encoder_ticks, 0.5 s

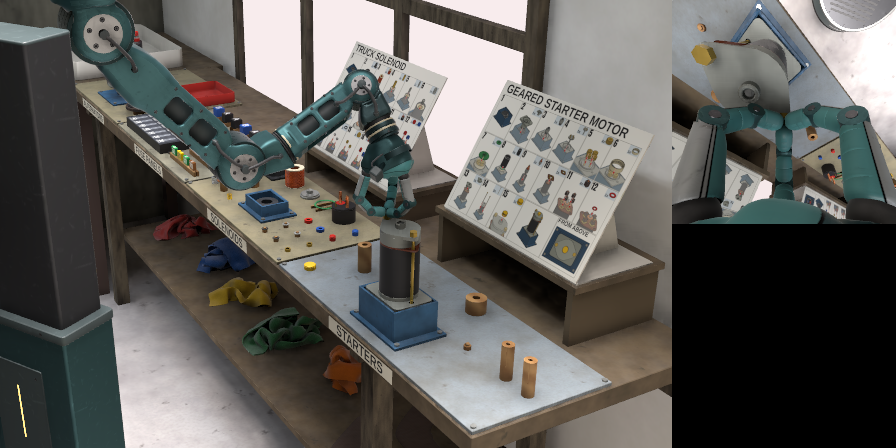R joints 34 35 85 -37 -100 -124, 451 -329 212, 1 0 -100, 24 97 1, 5, tips 0 -10 135, 9 5 135, -10 6 135. Torso joints 828. Base. Camera -1070 -1146 951, 78 48 -40, 52 -85 0
2437,2442,3015,1624,905,643,5,0,-10,135,9,5,135,-10,6,135,828,0,0,2048

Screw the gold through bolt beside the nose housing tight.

2453,2408,3091,1719,976,448,11,0,-14,138,11,6,138,-13,7,140,827,0,0,2048
